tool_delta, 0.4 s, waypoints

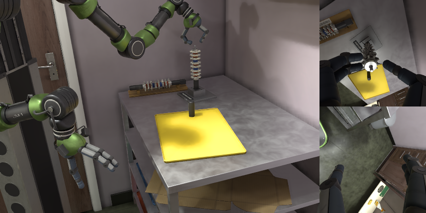R -226 531 772, 54 82 -18, 78 -57 -25, 126, tips 0 -75 146, 12 74 147, -12 74 147. L 160 356 1626, 13 99 -2, 95 -13 -28, 39, tips 0 29 129, 12 -27 130, -12 -27 131. Base. Camera 1435, -3 39 92, 100 7 0

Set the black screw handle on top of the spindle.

R499500500501500499500i500500500m500500500 L491503498500500500501t500500500i500501500m500501500 B500500500
